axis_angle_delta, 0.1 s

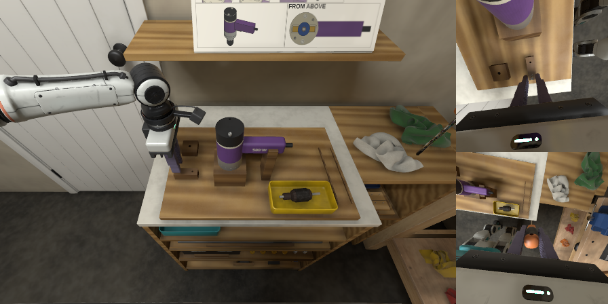R 403 -373 391, 0 0 -100, 0 -100 0, 32. L 479 145 80, 1 0 -100, -100 0 -1, 20. Base. Head 0 52. Camera 145 0 563, 62 0 -79, 0 -100 0

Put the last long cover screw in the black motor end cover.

right position: 0.0 0.0 0.0; gripper: 0.0
left position: 0.0 0.1 -0.6
base: 0.0 0.0 0.0
head: 0.0 -0.1
